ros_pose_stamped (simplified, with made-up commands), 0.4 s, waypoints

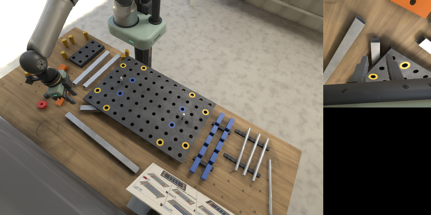R 658 200 106, -13 19 -97, -78 -63 -2, 34. Base. Camera 837 715 807, -44 -21 -87, -54 84 7
pose: {position: {x: 0.6582, y: 0.2002, z: 0.1057}, orientation: {x: -0.897, y: 0.426, z: 0.101, w: 0.058}}
gripper: {position: 0.0341}
base: {forward: 0.0000, left: 0.0000, turn_left: 0.000}

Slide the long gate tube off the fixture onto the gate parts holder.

pose: {position: {x: 0.6532, y: 0.2149, z: 0.0175}, orientation: {x: -0.876, y: 0.465, z: 0.114, w: 0.064}}
